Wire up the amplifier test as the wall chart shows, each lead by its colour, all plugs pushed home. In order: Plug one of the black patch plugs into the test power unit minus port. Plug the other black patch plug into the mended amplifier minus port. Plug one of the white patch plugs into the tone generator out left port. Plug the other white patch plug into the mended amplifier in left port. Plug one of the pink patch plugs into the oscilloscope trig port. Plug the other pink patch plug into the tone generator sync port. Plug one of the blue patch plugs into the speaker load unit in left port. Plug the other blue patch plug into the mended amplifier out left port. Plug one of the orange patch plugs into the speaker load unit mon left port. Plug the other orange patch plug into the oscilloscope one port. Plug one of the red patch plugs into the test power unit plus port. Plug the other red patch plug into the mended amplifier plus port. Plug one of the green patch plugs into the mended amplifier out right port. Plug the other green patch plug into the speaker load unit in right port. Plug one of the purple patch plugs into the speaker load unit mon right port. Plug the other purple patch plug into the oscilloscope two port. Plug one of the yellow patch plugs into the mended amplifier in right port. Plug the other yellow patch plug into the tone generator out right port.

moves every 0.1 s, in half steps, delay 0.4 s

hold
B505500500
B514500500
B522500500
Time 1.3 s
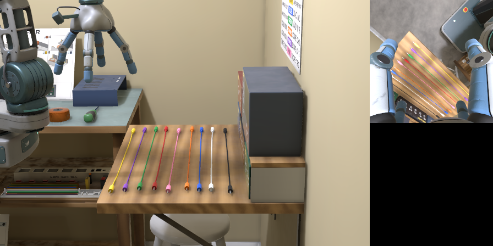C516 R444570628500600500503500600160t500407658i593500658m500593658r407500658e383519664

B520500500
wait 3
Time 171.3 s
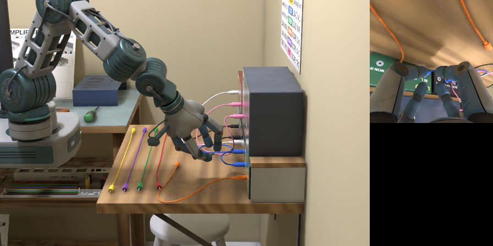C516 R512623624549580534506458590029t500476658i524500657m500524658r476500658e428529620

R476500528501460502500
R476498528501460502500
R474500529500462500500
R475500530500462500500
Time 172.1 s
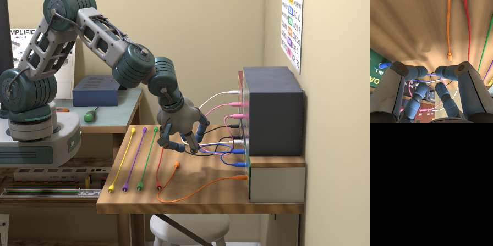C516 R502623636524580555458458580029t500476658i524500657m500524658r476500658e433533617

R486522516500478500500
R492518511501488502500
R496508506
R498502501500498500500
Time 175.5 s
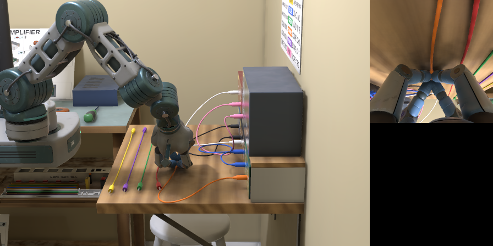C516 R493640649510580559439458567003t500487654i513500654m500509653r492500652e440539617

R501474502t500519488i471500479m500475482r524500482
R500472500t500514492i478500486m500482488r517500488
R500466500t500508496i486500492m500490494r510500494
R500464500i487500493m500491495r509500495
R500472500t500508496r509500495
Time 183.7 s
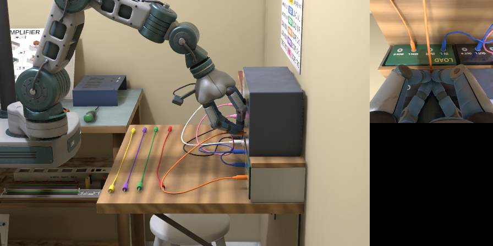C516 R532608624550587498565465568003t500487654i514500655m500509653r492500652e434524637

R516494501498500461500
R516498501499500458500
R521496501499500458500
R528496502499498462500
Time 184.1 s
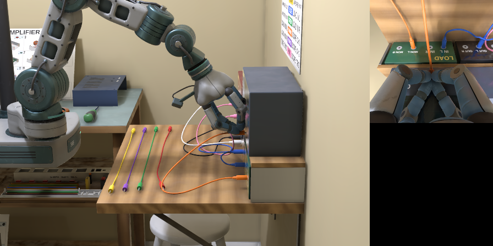C516 R533608624556583497562460567003t500487654i514500655m500509653r492500652e433524637

R528498502498498474500
hold
R525496501
hold
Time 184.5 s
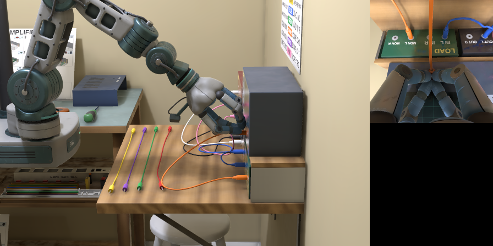C516 R534608624576565496550446568003t500487655i515500655m500509653r492500653e428523635

hold
hold
hold
hold
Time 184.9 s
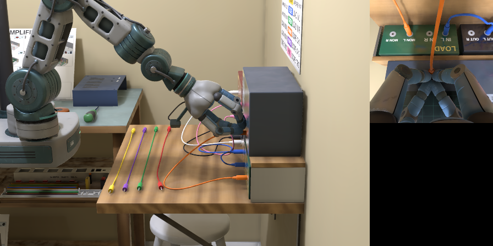C516 R534608624579561496546444568003t500487655i515500655m500509653r492500653e427523635

hold
hold
hold
hold
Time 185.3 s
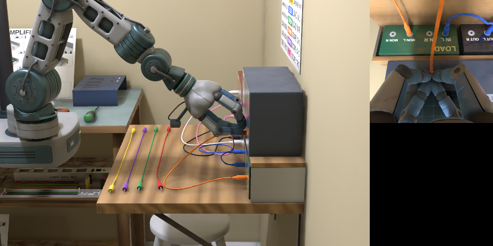C516 R534608624579561497546444568003t500487655i515500655m500509653r492500653e427523635

hold
hold
hold
hold
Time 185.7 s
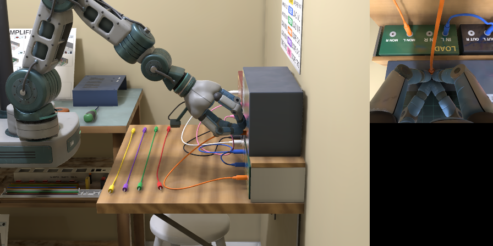C516 R534608624579561497546444568003t500487655i515500655m500509653r492500653e427523635

hold
hold
hold
R516498501t500519488i468500477m500475481r525500481
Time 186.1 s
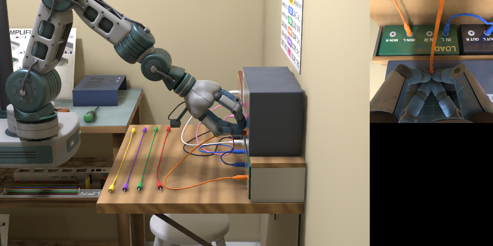C516 R534608624579561497546444568003t500487655i515500655m500509653r492500653e427523635

R507500501t500510494i480500487m500487491r513500491
R504500500t500497500i499500498m500505501r494500501
R500500500t500490503i509500502m500514505r485500505
Rt500489503i510500503m500514505r485500505
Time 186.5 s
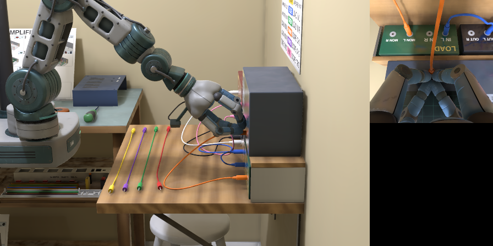C516 R534608624579561496546444568003t500487655i515500655m500509653r492500653e427523635

R497500499t500489504i512500504m500514505
R491488500m500513505r487500505
R482472500t500499500i502500500m500513505r487500504
R465460502501500502500t500502499i499500499m500511504r489500503
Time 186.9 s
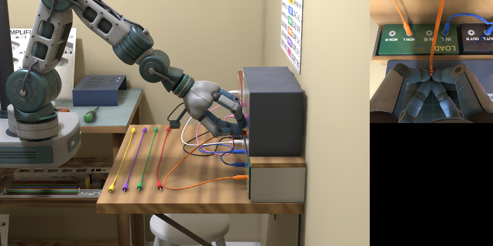C516 R534608624581559497545443569008t500484655i515500655m500511653r489500653e427523635

R450458503501500506500i498500499m500504501r496500501
R445468505500502518500m500498500r502500500
R448484508500502531500t500505500i495500500m500492499r507500499
R456496515502502539500m500492499r507500499
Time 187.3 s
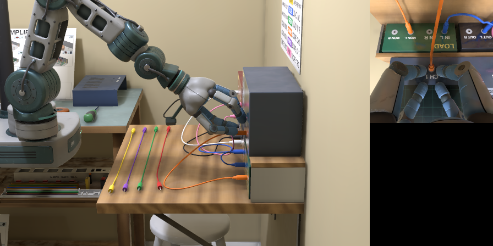C516 R531605624581559497545442569031t500474658i526500658m500524657r476500657e423522635

R461504524502504539500t500505500i495500500m500492499r507500499
R471510555503512532500t500505500i495500500m500493499r506500500
R481518588504520525500t500505500i495500500m500494500r505500500
R489522608504522521500t500505500i495500500m500495500r505500500
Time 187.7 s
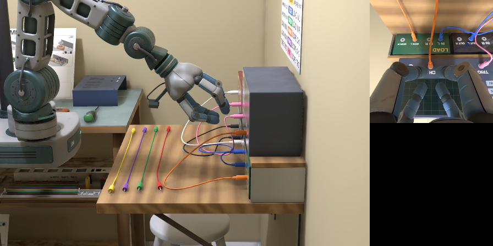C516 R519599626571570496554450568027t500478657i523500657m500524658r476500658e411519638

R495522612502524517500t500505500i495500500m500495500r505500500
R498522613502524517500t500505500i495500500m500494500r505500500
R499526610504524516500t500505500i495500500m500495500r505500500
R498546595503520514500t500505500i495500500m500495500r505500500
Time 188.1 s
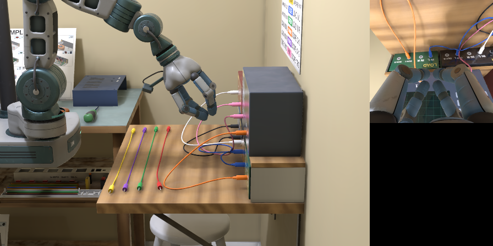C516 R513602639554584493569461560013t500484658i517500658m500516658r483500658e411518642

R496570573501514511500t500506499i494500499m500494499r506500499
R500580545501508506500t500505499i493500499r507500499e557514534
R502578521502504504500t500505498i494500497m500494497r506500497
R507570501t500506497i491500496m500491496r508500496
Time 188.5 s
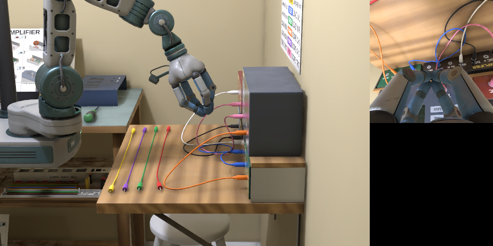C516 R513607662543589487582468546003t500489658i513500658m500511658r487500658e421518650

R517560498t500507497r509500496
R517550498t500507497
R513544496r508500496
R510538497t500506497
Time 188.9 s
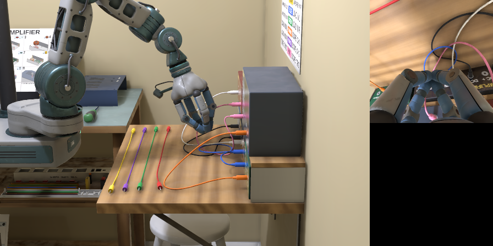C516 R513624670537591484587472541001t500490659i512500659m500510659r488500659e434521658

R506532499
R504526498
R498522496
R495514494t500515491i478500486m500478486r522500487
